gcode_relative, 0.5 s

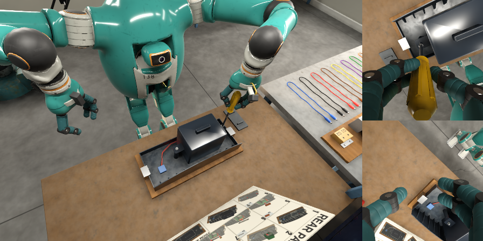R 337 -316 295, 0 0 -100, -69 72 0, 40, tips 0 -29 145, 12 28 147, -12 28 146. L 458 141 270, -3 -1 -100, -45 -89 2, 13, tips 0 16 145, 12 -11 145, -12 -16 145. Base. Camera 704 -227 742, -46 31 -83, 47 88 6

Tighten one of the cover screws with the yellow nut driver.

T1 G91 G1 X0.0 Y0.0 Z0.0 A0.0 B0.0 C0.0 S40.2
T2 G91 G1 X-3.2 Y-1.4 Z-0.1 A0.2 B-0.3 C-59.9 S0.0
T2 M100 (thumb) 0.0 1.1 0.1
T2 M100 (index) 0.0 -1.3 0.8
T2 M100 (middle) 0.0 -1.3 1.3
